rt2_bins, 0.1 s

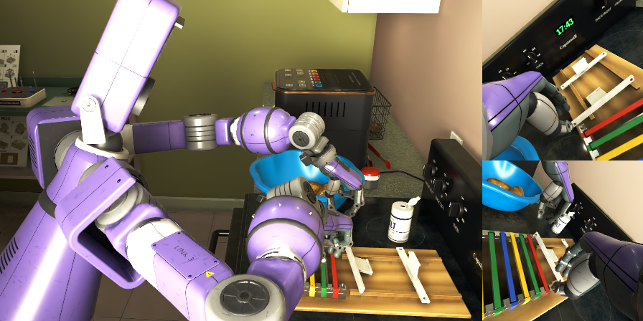R 436 -288 125, 14 1 -99, 98 11 14, 17, tips 15 31 124, 24 63 126, 6 63 125, -10 40 66. L 580 -175 123, -4 3 -100, -76 64 5, 17, tips 15 -31 125, 24 -63 126, 6 -63 126, -10 -40 66. Base. Camera -136 -852 693, 49 77 -41, 84 -54 0

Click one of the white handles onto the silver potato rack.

0 119 123 132 129 126 145 212 128 128 128 128 128 128 128 128 128 128 128 128 128 120 121 129 128 136 208 128 128 128 128 128 128 128 128 128 128 128 128 128 128 128
